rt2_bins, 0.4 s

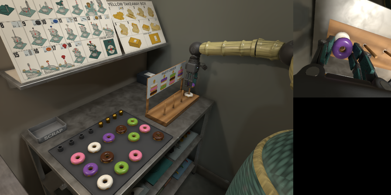R 868 -403 128, 0 1 -100, -38 93 1, 49. Base. Camera 30 417 647, 75 -44 -49, -48 -87 4

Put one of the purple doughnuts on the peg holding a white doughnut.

0 128 128 90 128 128 128 145 128 128 128
